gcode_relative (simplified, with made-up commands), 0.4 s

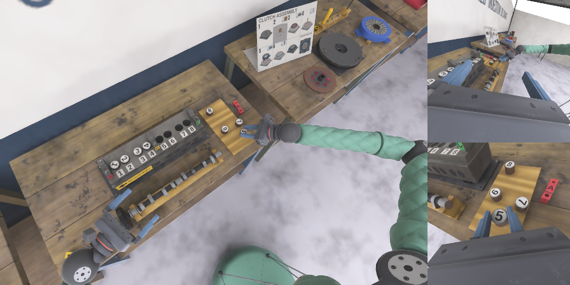R 718 -330 75, 69 43 -59, 53 -85 0, 34. L 653 196 275, 24 -97 -7, -97 -25 3, 110. Base. Camera 481 118 983, 28 -30 -91, -59 -80 8

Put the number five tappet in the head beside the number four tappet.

T1 G91 G1 X37.3 Y73.6 Z43.3 A-0.1 B0.3 C13.9 S24.9
T2 G91 G1 X0.5 Y0.4 Z-0.4
